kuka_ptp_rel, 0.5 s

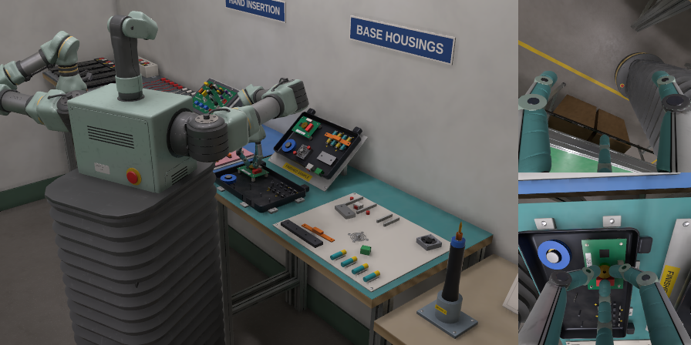R joints 92 12 -109 76 -108 85 -85, 559 -41 838, 0 0 -100, 54 -84 0, 16, tips 0 -16 147, 14 8 146, -14 8 147. L joints 113 97 -79 138 -128 151 -72, 219 421 1041, 0 0 -100, 56 -83 0, 142, tips 0 82 147, 71 -41 147, -71 -41 147. Torso joints 329. Base. Camera -1076 -988 1711, 78 44 -44, 48 -88 -2

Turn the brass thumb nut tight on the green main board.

R: PTP_REL {A1 1.51, A2 -0.77, A3 -3.33, A4 -0.26, A5 3.82, A6 -3.11, A7 -46.43}
R: GRIP(16.4)
